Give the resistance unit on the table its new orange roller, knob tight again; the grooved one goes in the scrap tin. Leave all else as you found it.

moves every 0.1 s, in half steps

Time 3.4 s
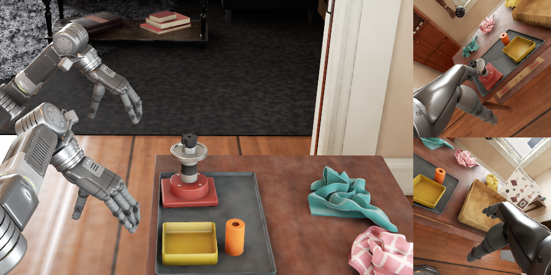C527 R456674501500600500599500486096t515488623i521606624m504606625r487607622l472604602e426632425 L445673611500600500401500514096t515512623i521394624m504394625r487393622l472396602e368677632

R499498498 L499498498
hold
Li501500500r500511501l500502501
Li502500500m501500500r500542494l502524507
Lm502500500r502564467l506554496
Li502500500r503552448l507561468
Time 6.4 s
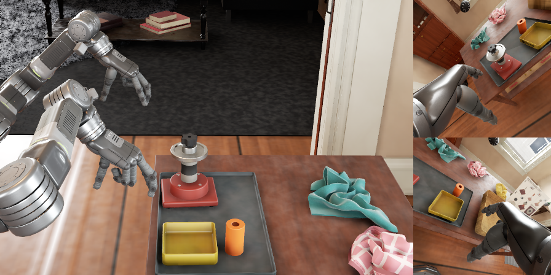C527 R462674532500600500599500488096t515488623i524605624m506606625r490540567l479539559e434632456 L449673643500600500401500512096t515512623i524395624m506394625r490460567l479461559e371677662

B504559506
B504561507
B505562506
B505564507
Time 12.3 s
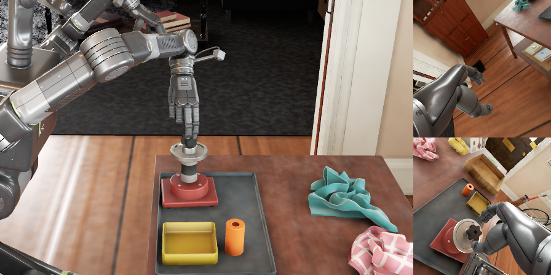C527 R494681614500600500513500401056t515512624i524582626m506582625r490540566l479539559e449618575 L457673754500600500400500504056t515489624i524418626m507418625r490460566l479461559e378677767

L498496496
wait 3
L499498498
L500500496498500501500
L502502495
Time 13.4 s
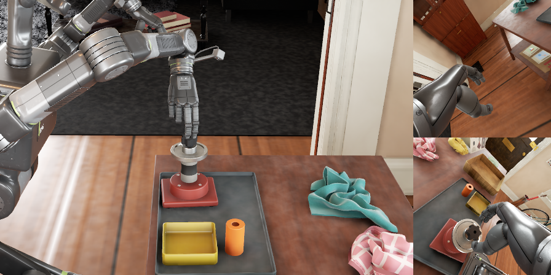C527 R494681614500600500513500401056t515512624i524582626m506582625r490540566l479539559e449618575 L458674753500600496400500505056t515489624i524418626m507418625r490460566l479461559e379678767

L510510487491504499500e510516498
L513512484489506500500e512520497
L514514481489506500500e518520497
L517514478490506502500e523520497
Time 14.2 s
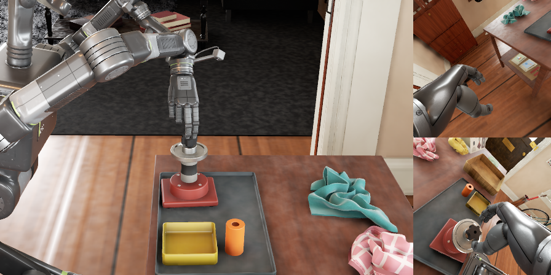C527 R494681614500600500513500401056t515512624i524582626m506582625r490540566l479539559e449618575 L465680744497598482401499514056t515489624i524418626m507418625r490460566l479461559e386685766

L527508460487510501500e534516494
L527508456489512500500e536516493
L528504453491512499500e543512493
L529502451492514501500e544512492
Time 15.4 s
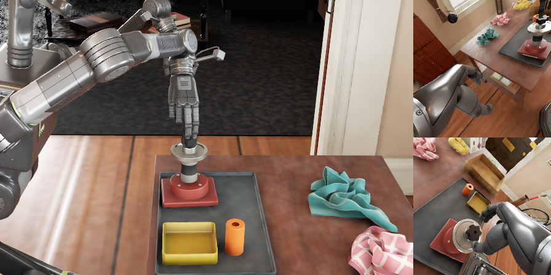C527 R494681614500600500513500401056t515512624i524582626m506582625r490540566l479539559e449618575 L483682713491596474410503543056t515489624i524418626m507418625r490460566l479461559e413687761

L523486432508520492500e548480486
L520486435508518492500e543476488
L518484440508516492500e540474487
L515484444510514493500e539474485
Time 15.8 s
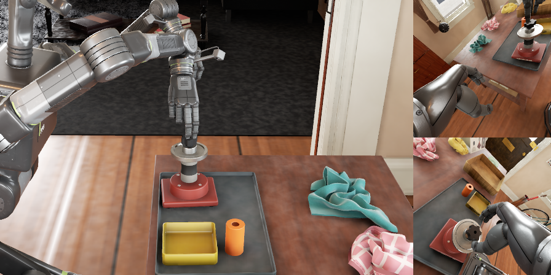C527 R494681614500600500513500401056t515512624i524582626m506582625r490540566l479539559e449618575 L488680701492598481416504554056t515489624i524418626m507418625r490460566l479461559e422683758

L512486447510514493500e536470487
L509486450510512493500e530466489
L507486456510512493500e525466492
L506486463510510493500e522468491
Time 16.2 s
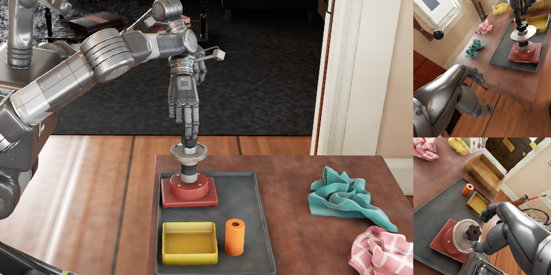C527 R494681614500600500513500401056t515512624i524582626m506582625r490540566l479539559e449618575 L490678692495599489421503561056t515489624i524418626m507418625r490460566l479461559e429676755

L506488467510510493500e520470491
L505490470510508493500e517472493
L502490475508506494500e516476491
L500490480507504497500e512478493
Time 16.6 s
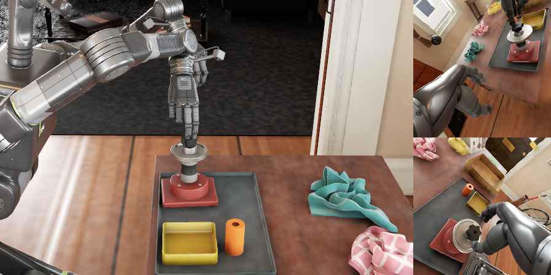C527 R494681614500600500513500401056t515512624i524582626m506582625r490540566l479539559e448618575 L492676687498600496425501566056t515489624i524418626m507418625r490460566l479461559e433671754

L500492485506504498500e506482498
L500494489506504498500e506486498
L501494491e504492498
hold
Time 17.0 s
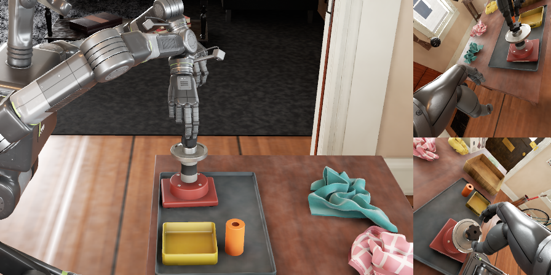C527 R494681614500600500513500401056t515512624i524582626m506582625r490540566l479539559e449618575 L492675685499600500426500568056t515489624i524418626m507418625r490460566l479461559e434668753

L498496496
hold
hold
R497512499t500501500i500499500m500499500
R497526499t500506500i500494500m500494500
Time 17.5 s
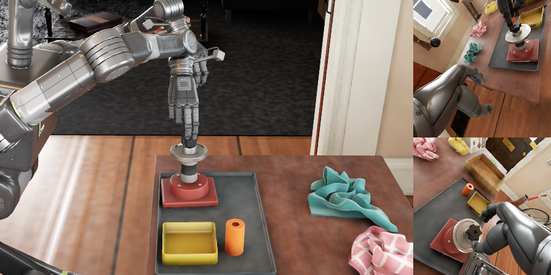C527 R494682614500600500513500401055t515512624i524582626m506582625r490540566l479539559e449618575 L492675685499600500426500568056t515489624i524418626m507418625r490460566l479461559e434668753

R498536501t500511500i500488500m500488500
R498532501t500512500i500488500m500488500
R498520501t500511500i500487500m500488500
R497506499500498500500t500501500i500497500m500498500
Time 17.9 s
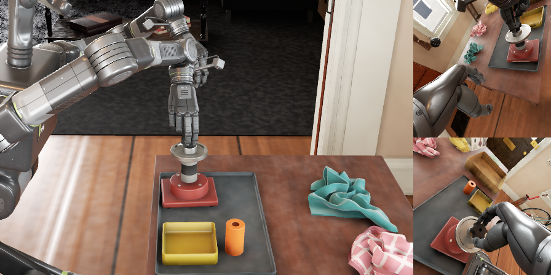C527 R494687615500600500513500401035t515521625i524571626m506571626r490540566l479539559e450620576 L492675685499600500426500568056t515489624i524418626m507418625r490460566l479461559e434668753

Rt501510498i499494498m500495498r500501499l500501499
R497504499500496500500t502522494i498489497m499491496r500500497l500500498
R497502499500492500500t503531490i498485496m499486495l501500497
R497500499500484500500t502529490i498485496r500500497l501500497
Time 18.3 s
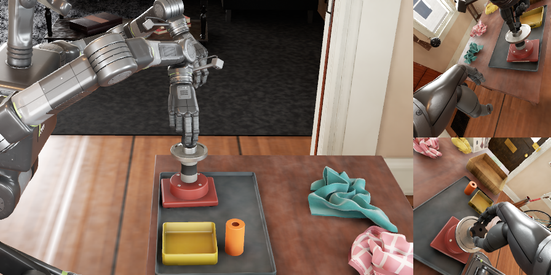C527 R494687615500600499517499401033t516523624i524571626m506571625r490540563l479539557e450620575 L493675685499600500426500568056t515489624i524418626m507418625r490460566l479461559e434668753

R497500499502472499500t502530490i498482495m500484495r500500497
R497500499502460499500r500500497l500500498
R499500498500442500500r500500497l500500498
R500500500500428500500e487486453
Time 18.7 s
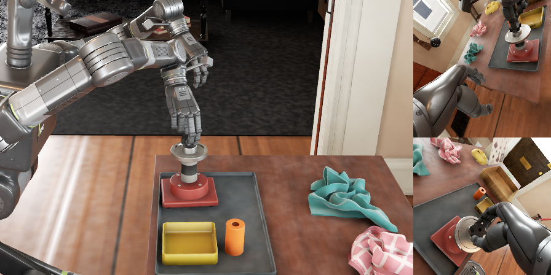C527 R494687614500600499544499410032t522523624i523571626m505568625r490540560l479539554e449619570 L492675684500600500426500568056t515489624i524418626m507418625r490460566l479461559e434668753

R501500502500412500500t495531490m501488496r500501497l500501498
R501500502502402499500t492530490l500501498
R501500502502394499500
R498500501500394500500e478512403
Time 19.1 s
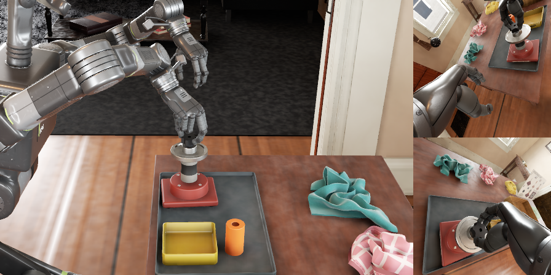C527 R494687615500600500589500453033t513522624i524570625m506570625r490541558l478540552e446618556 L493675685499600500426500568056t515489624i524418626m507418625r490460566l479461559e434668753

R497500499500394500500m500485494r500501499l500501499
R497500497500394500500t503531490
R497500497502396499500
R498500496502396499500t505531490r499501499e483550418
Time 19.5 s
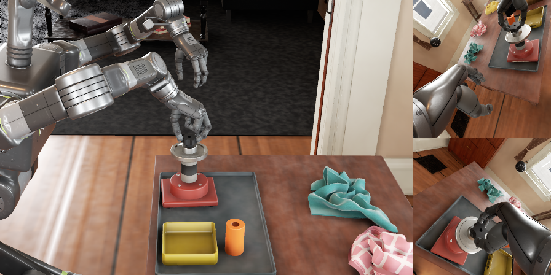C527 R494687615500600500598500520032t512522624i524569625m507570625r490541557l478541551e442624538 L492675685499600500426500568056t515489624i524418626m507418625r490460566l479461559e434668753

R499500498502398499500
R499500498501404497500t504526492i498486496m499487496
R499500498501420497500t500511498i499494499m500495499r501500500
R499500498502436499500t499500500i500501500m500501500
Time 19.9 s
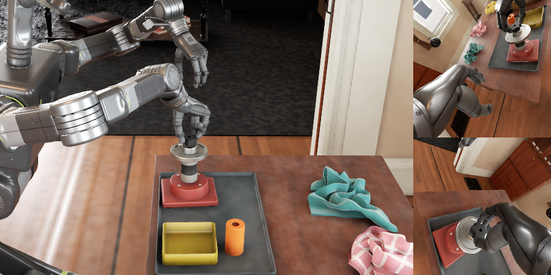C527 R494687615500600500570500571034t514521624i524570626m506570625r490542556l478541551e441634528 L492675685500600500426500568056t515489624i524418626m507418625r490460566l479461559e434668753

R499500498500460500500t498499500
Rt499499500i500502500m500502500
Rt499499500i500502500m500503500
Rt499496500i500505500m500505500r500499501
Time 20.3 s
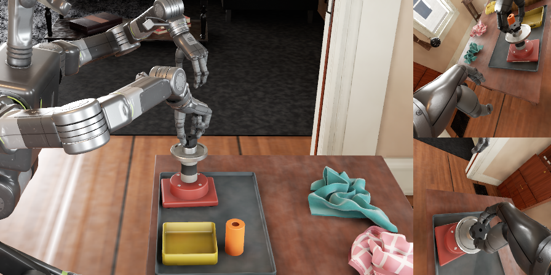C527 R494688615500600500561500579039t513519624i524572626m506573625r491542556l478541551e442638527 L493675685499600500426500568056t515489624i524418626m507418625r490460566l479461559e434668753

Rt501494500i500507500m500506500r500498503l501498503
Rt502496500r499499506l501498505
Ri499503500
R497498499500512500500r500500503
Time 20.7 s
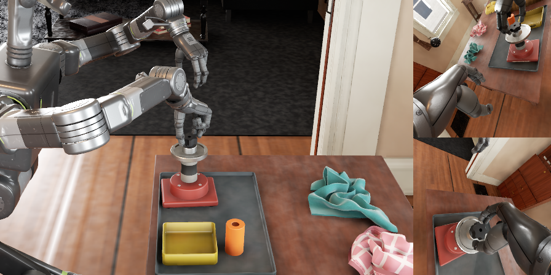C527 R494688615500600500561500579049t514515624i524579626m506578625r490540562l479539556e442638527 L492675685499600500426500568056t515489624i524418626m507418625r490460566l479461559e434668753

R497498497500540500500r500500502l500500502
R497498497500570500500t501501500r500500502e490446524
R497498497500590500500l500500502
R497498499500598500500r500500502l500500502
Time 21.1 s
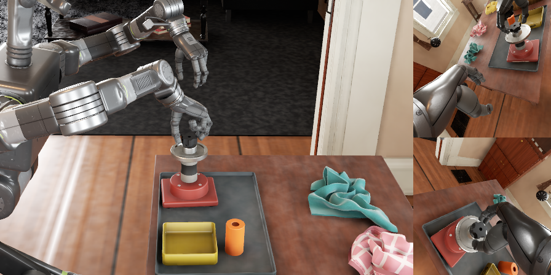C527 R494688614500600500590500543048t515515624i523579626m506578625r490540564l479539558e440629530 L492675685500600500426500568056t515489624i524418626m507418625r490460566l479461559e434667753

R498498501500608500500r500500502e512438580
R500498500500618500500
R500498500500624500500
R497498499500626500500e526466622
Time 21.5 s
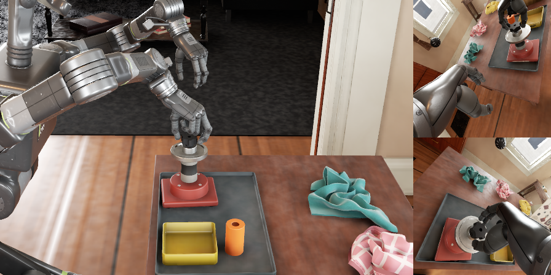C527 R494688614500600501595501468048t515515624i523579626m506578625r490540566l479539559e443619547 L493675685499600500426500568056t515489624i524418626m507418625r490460566l479461559e434668753

R497498499500628500500
R497498499498628501500
R497500499499626503500
R497500499499624503500t500502500i500498500m500499500e523522595
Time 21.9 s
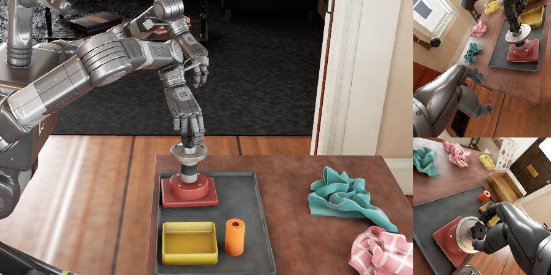C527 R495688614500600500539500408048t515515624i523579626m506578625r490540566l479539559e448618568 L492675685499600500426500568056t515489624i524418626m507418625r490460566l479461559e434667753

R496500500501604502500t500507500i500493500m500493500
R496498500500574500500t500512500i500488500m500488500
R497498497500516500500t500501500i500498500m500498500
R497498497500458500500t500506499i500498499m500499499r500500499
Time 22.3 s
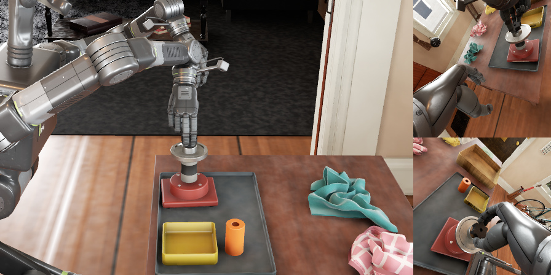C527 R494688614500600500505500400037t515520625i524572626m506572625r490540566l479539559e451621577 L493675685499600500426500568056t515489624i524418626m507418625r490460566l479461559e434667753

R497498497500412500500t502513497i499496498m500496498r500500497l500500498
R497498499500388500500t501518496i499492498m500493498l501500497
R498498496500378500500r500500497e476480412
R498496496500374500500t499517496i500492499m500493498r500500497l501501498
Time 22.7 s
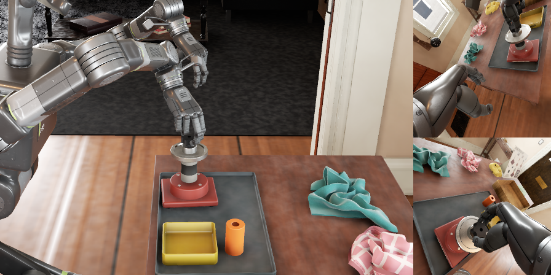C527 R494688615500600500570500428034t517522624i523571625m506571625r490540562l479539556e447617565 L492675685500600499426500568056t515489624i524418626m507418625r490460566l479461559e434667753

R498496496499372498500l501501498
R498496496499374498500r500500497l500500498
R498496496500376500500l500500498e477540384
R498496496502378499500r500501497l500500498
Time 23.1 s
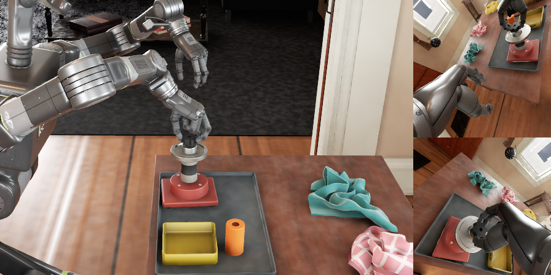C527 R494688615499600499600501503033t517523624i524571625m507571625r490540559l479540554e443621543 L493675685499600500426500568056t515489624i524418626m507418625r490460566l479461559e434668753

R498496496502384499500
R498496496501394497500r500501498l500501498e487558429
R499496498501406497500t499512498i499494499m499494499
R499496498502422499500t500504499i500498499m500498499r500500501l500500501
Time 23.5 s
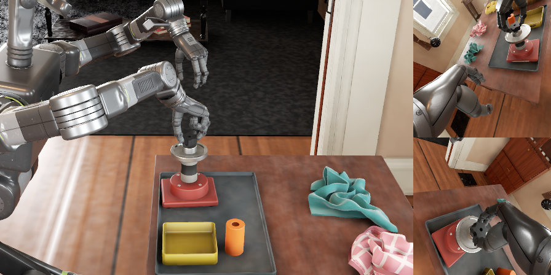C527 R494688615500600499576501565034t516523624i524571625m506572625r490541557l479541552e440631529 L492675685499600500426500568056t515489624i524418626m507418625r490460566l479461559e434668753

R501496497502444499500t500499500i500501500m500501500
R499498498502496499500t500499500i500501500
R499498498502548499500t499498500i500502500m500502500e492460517
R497496499500582500500t499498500i500502500m500503500
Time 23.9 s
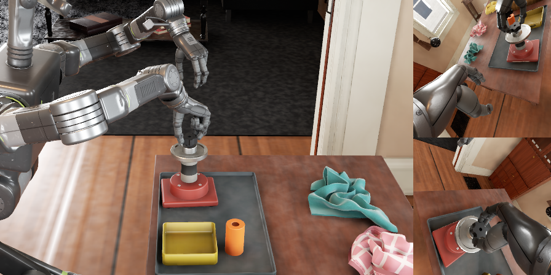C527 R494688614500600500579500561038t517520624i524573625m507574625r490541559l479540553e440633528 L493675684499600500426500568056t515489624i524418626m507418625r490460566l479461559e434668753

R497496499500594500500t499495500i500506500m500505500r500499501
R497498499500602500500r500499504l500500502
R500500500500612500500l500500503
R498500501500620500500t499499500r500500504l500500503e521448611
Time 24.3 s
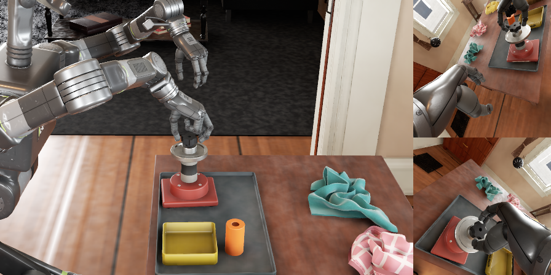C527 R494688614499600500600501496047t516516624i524578625m507578625r491540562l478540556e441622540 L493675685499600500426500568056t515489624i524418626m507418625r490460566l479461559e434668753

R498498501500626500500t499499500r499501503l500500503
R497496499500626500500r500500502
R497498499498626501500r500500502e525490620
R497500497498626501500l500500501
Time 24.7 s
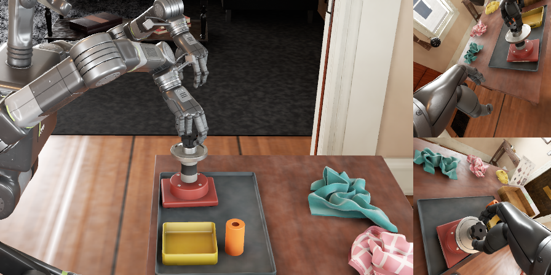C527 R495688614501600501564500423048t515515624i524579625m507578625r490540565l478540558e446616562 L493675685499600500426500568056t515489624i524418626m507418625r490460566l479461559e434668753

R497500499498626501500
R496500500501612502500t500505500i500495500m500495500l501499501
R496498500501586502500t500511500i500489500m500490500r500500501l501499501
R495498498501540502500t500512500i500488500m500489500
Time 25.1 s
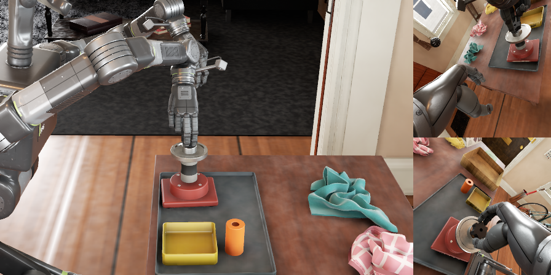C527 R494688614500600500502500400036t515521625i524572626m507572625r490540566l479539559e450620577 L493675685499600500426500568056t515489624i524418626m507418625r490460566l479461559e434668753

R497498497500482500500t500504500i499498500m500499500r499500500
R497498497500430500500t501509498i499498499m499498499r500500497l500500498
R497498499500396500500t501516496i498495498m499496498e490490430
R497498497500380500500t500517496i499493498m500494498r500500497l501500497
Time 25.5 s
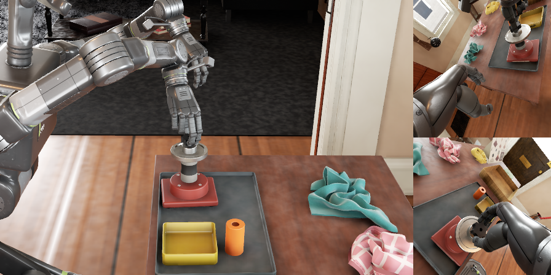C527 R494688615500600500547500411034t517523624i523572625m506572625r490540564l479539558e449619571 L492675685500600500426500568056t515489624i524418626m507418625r490460566l479461559e434668753

R498498496500374500500t499518496i499490498m500491498r500500497
R498496496499374498500t499517496r500500497l501501498
R498498496499374498500r500500497l500500498
R498498496502374499500r500500497l500500498e474534383
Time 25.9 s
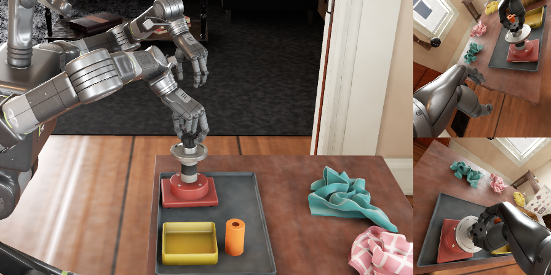C527 R494688615500600500597500475033t517523625i524571625m506571625r490540560l479540555e445620550 L492675685500600500426500568056t515489624i524418626m507418625r490460566l479461559e434668753

R499498498502376499500
R498498496502382499500t498518495r500501497l500501498
R498498496501390497500
R499498498501398497500t498516496i499492498m500493497
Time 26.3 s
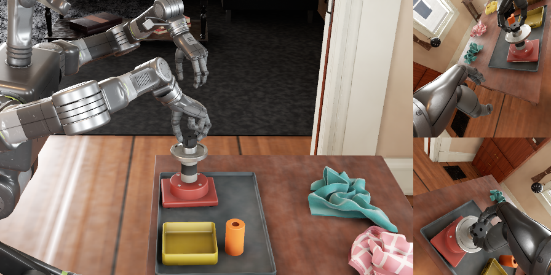C527 R494688615500600499587501549033t516523624i524571625m506571625r491541558l479540553e441630531 L493675685499600500426500568056t515489624i524418626m507418625r490460566l479461559e434667753

R499496498501414497500t499507499i500496499m500497499r500500501
R500496496502432499500t501500500i500501500m500500501r500499501l500499501
R501496497502456499500t501499500m500501500
R499498498t500498500i500502500m500501500
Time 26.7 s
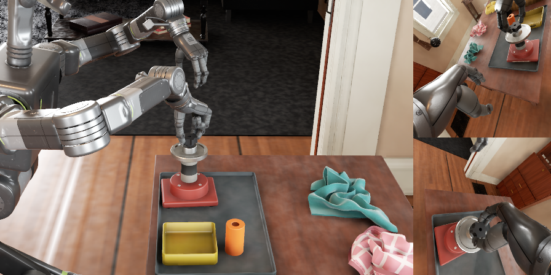C527 R494688614500600500561500579037t517521625i524573625m506572626r491540559l478540553e442639526 L493675685499600500426500568056t515489624i524418626m507418625r490460566l479461559e434667753

R497498499t499498500i500502500m500502500
Rt499496500i500504500m500504500
Rt499495500i500505500m500506500r500500502l500500502
Rt499496500r499501505
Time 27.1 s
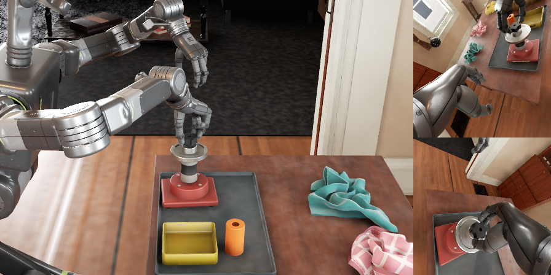C527 R494687614500600500561500579046t516517625i524577625m506577626r491540560l478539554e442639526 L492675685499600500426500568056t515489624i524418626m507418625r490460566l479461559e434667753

Rt499498500
R497498499500510500500r500500504l500500502e497488503
R497498499500538500500r500500502e493468509
R497498499500568500500r500500502
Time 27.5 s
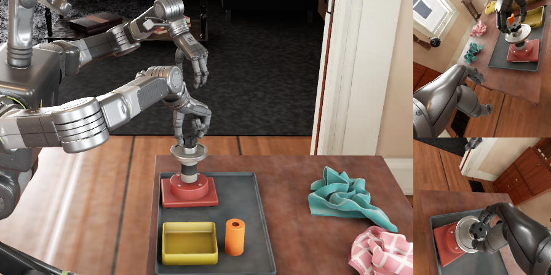C527 R494688614500600500572500569048t516515625i524579625m506579626r490540564l478539557e441637527 L493675685499600500426500568056t515489624i524418626m507418625r490460566l479461559e434668753

R497498499500588500500m501500500r500500502l501500502
R497498499500596500500e504438555
R498498501500608500500
R500498500500618500500l500500501
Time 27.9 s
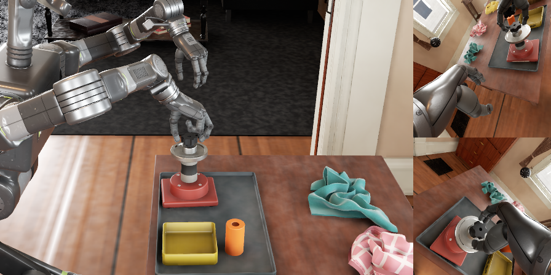C527 R494688614500600500599500510048t516515625i524579625m507579626r490540566l479539558e442625536 L492675685499600500426500568056t515489624i524418626m507418625r490460566l479461559e434668753

R498498501500624500500l500500501e524448614
R497498499500626500500
R497496499500628500500
R497498499498626501500
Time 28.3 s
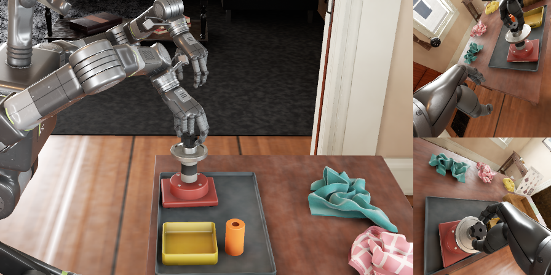C527 R494687614501600501574500433048t516515625i524579625m507579626r490540566l479539559e446618557 L492675685499600500426500568056t515489624i524418626m507418625r490460566l479461559e434668753

R497500499499626503500e524508607
R497500499499624503500t499501500i500499500m500498500
R496498500501606502500t499507500i500493500m500493500
R496498500500578500500t500512500i499488500m500488500
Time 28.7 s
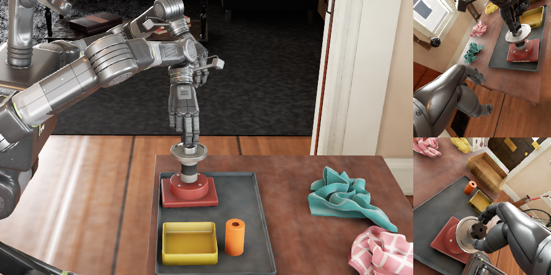C527 R494687615500600500508500400041t515519625i524575625m507574626r490540566l479539559e451621575 L493675685499600500426500568056t515489624i524418626m507418625r490460566l479461559e434668753

R497500497500522500500t500502500i499497500m500498500
R498498496500464500500t501506499i499499500m499498499r500500499
R497498497501416502500t502513497i499497499m499495498r500500497l500500497
R497498497500390500500t501516496i500494498m500493497l501500497e477472431
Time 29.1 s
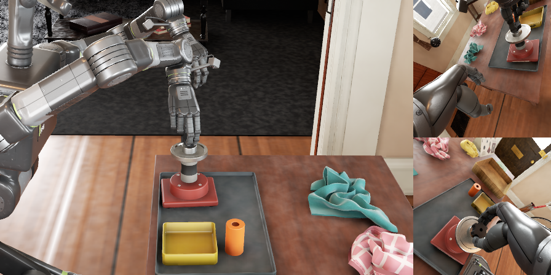C527 R494688615500600500533500406035t517522624i523572625m506572625r490540564l479539558e450620573 L492675685499600500426500568056t515489624i524418626m507418625r490460566l479461559e434668753

R497498497500378500500t499516496i500493498m500493497r500500497
R498496496500374500500m500493498r500500497l501501498
R498496496500372500500l500500498
R498496496501372497500r500500497l500500498e475526380
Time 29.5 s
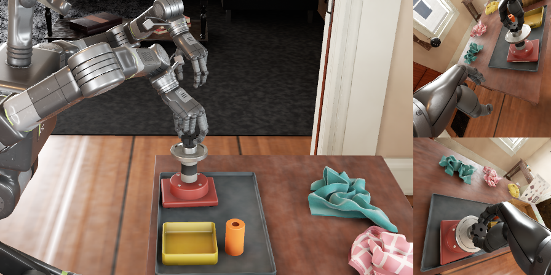C527 R494688615499600500592501461034t517522624i524571625m506571625r490540561l479540555e446619554 L492675685500600500426500568056t515489624i524418626m507418625r490460566l479461559e434668753

R498496496501374497500r500500497l500500498
R498496496501376497500
R498496496501384497500r500501497l500501498e479556409
R498496496502392499500
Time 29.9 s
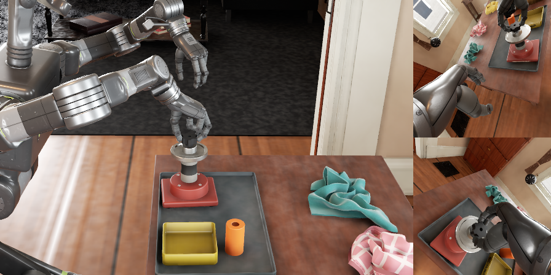C527 R494688614500600499593501538034t517522624i524572625m506571625r490540558l479540553e442627534 L493675685499600500426500568056t515489624i524418626m507418625r490460566l479461559e434668753

R499496498502402499500t498511497i499495499m500495498
R501496497502420499500t499504500i500498500m500498500r500500501
R501496497503444497500t500499500i500501500m500501500l500499501
R499496498502496499500t500499500i500501500r500499501e497496499
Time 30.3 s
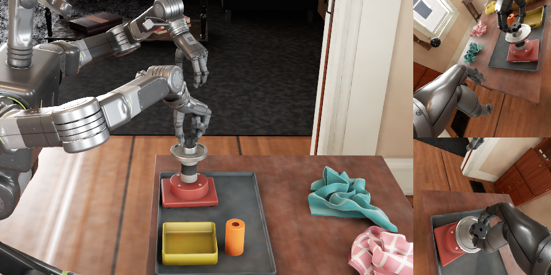C527 R494688614500600500565500576037t517521624i524573625m506572625r490540558l478540553e441637527 L493675685499600500426500568056t515489624i524418626m507418625r490460566l479461559e434668753

R499496498500548500500t500499500i500502500m500502500e493462514
R497496499500584500500t500498500i500502500m500503500
R497498499500596500500t500495500i500504500m500505500r500500502l500500501
R498500501500604500500t499496500i500504500r500500503l501499502e509436572
